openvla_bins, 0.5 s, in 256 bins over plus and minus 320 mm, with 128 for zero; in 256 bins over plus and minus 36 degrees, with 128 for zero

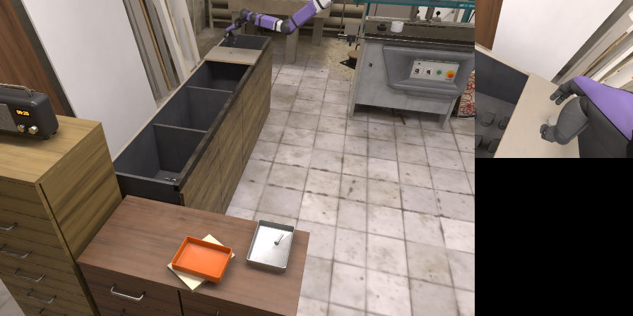R -50 -847 2654, 1 80 60, -85 -31 43, 52, tips 15 14 122, 24 81 123, 6 81 123, -8 31 78, -18 32 70. Base. Camera 1072, -1 -80 -60

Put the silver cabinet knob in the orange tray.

128 128 128 128 128 128 143 128 128 128 128 128 128 128 128 128 128 128 128 128 128 128 128 119 128
